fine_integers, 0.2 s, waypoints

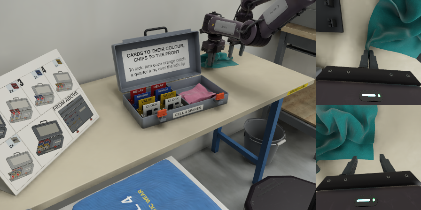R 594 -12 54, 11 0 -99, -11 -99 -1, 60. L 591 161 45, 8 0 -100, 0 -100 0, 3. Base. Camera -432 1086 638, 73 -43 -53, -51 -86 0
59357,-1210,5420,-31289,1812,-1751,6037,59145,16079,4531,-31372,-29,-1292,270,0,0,0

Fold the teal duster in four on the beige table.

59459,-1038,5420,-31285,1819,-1771,6037,59191,16010,4473,-31318,-79,-1453,109,-13,19,0
